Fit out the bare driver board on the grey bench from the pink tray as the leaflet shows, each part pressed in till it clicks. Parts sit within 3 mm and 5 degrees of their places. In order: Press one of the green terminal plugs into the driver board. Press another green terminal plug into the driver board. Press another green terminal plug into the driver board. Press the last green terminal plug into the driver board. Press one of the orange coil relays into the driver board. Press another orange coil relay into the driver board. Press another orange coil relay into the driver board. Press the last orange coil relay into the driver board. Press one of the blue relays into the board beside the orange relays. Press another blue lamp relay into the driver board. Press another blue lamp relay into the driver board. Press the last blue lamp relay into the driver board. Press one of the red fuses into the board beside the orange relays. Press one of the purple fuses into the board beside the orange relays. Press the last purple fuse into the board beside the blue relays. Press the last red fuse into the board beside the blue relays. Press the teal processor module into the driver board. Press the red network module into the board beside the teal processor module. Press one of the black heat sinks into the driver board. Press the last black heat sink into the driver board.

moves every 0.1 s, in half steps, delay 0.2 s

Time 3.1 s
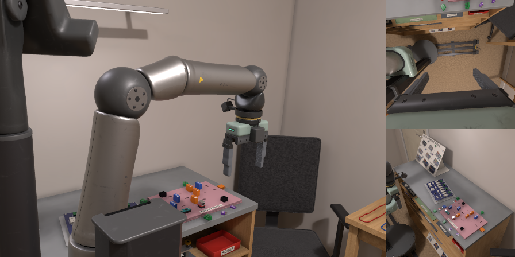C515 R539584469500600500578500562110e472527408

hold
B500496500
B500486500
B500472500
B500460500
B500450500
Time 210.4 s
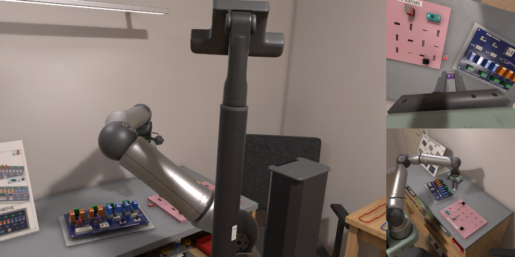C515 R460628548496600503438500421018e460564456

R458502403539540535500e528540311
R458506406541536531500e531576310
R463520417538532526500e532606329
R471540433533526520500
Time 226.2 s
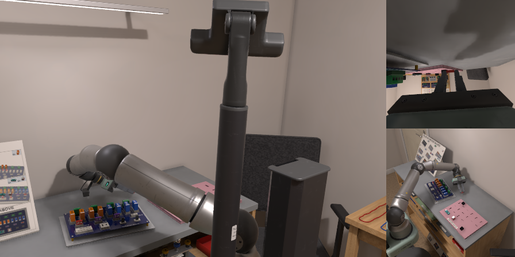C515 R451643568582553522474500597018e452584484

R510418450495542546500
R509426449498544549500
R510442447503546550500
R510462447505546549500
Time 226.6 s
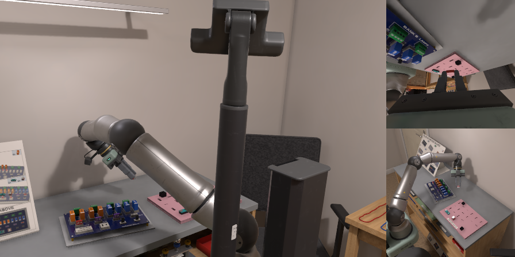C515 R453626558562579498505499600018e464564483

R510480447511546548500
R509494449515546546500e576424442
R508500446519544544500e586428432
R509498449523544542500e605428431
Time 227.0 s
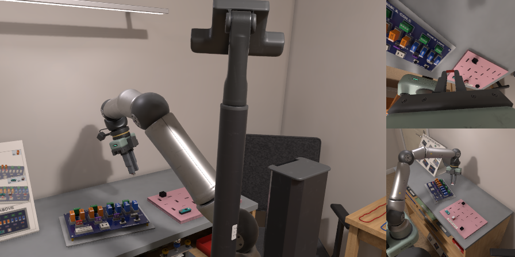C515 R455620546526596490540499592018e481545473

R509498452525542539500e619434439
R509500454527538533500
R509510459527536528500
R509524464526532525500e639472512
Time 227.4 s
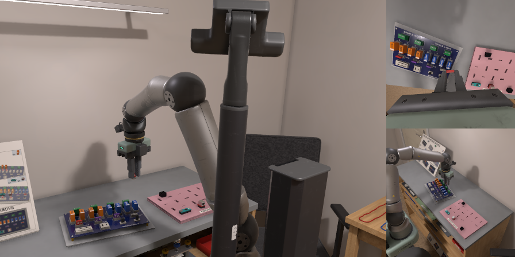C515 R457620535495600506567499574018e507531460

R507532468526530522500e634484539
R504540468526528519500
R503554470525526516500
R502564471522524514500
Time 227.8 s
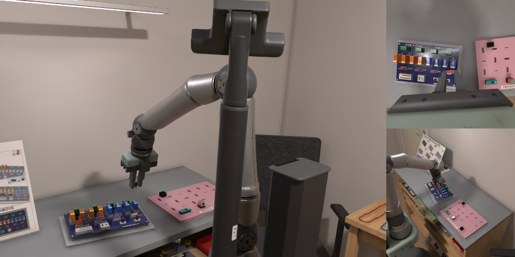C515 R459628527482594529583499556018e533527465

R502566481514516511500
R501564488508508506500
R502542497
R503518500500502500500
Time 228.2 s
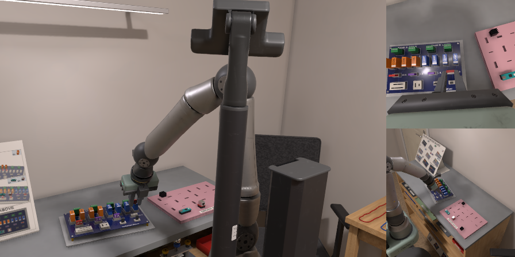C515 R459642522479588542589500545018e525527461

R502508501
hold
R500502500
hold
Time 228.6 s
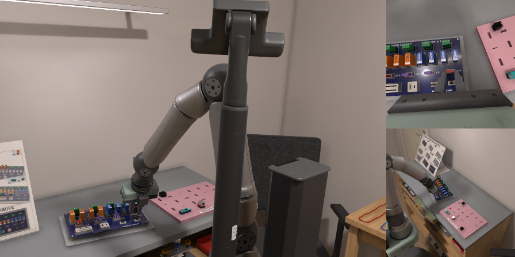C515 R460645522479588542590500545018e521527460

hold
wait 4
R499504502502500501500
R499508502
R499510502502500501500
